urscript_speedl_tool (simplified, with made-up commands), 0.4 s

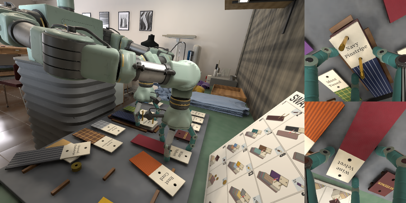R 94 300 399, 0 100 0, 44 0 90, 92, tips 0 -54 146, 47 27 147, -46 27 147. L -15 286 570, 0 100 0, -44 0 -90, 75, tips 0 47 147, 38 -23 146, -38 -22 146. Base. Camera 330, 3 34 94, 100 -8 0

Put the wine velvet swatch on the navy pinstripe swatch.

right: speedl(in_tool([0.000, 0.000, 0.000, 0.00, 0.00, 0.00]), a=5)
right: rq_move(94)
right: set_thumb([0.000, 0.012, 0.001])
right: set_index([-0.009, -0.005, 0.000])
right: set_middle([0.009, -0.005, 0.000])
left: speedl(in_tool([-0.001, -0.002, 0.009, 0.00, 0.00, 0.00]), a=5)
left: rq_move(149)
left: set_thumb([0.000, 0.005, 0.001])
left: set_index([0.002, -0.003, 0.000])
left: set_middle([-0.001, -0.004, 0.000])
set_base([0.000, 0.000, 0.000])
